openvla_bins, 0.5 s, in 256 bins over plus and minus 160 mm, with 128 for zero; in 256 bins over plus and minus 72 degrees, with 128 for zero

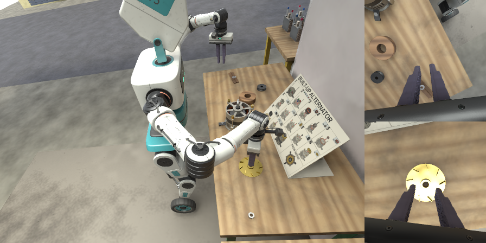R 323 172 911, 16 68 71, -31 72 -62, 44. L 242 -374 1212, 16 69 71, -91 -18 38, 20. Base. Camera 887, -16 -69 -71

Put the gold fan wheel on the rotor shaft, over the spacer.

135 156 156 128 128 128 87 128 128 128 128 128 128 40 128 128 128
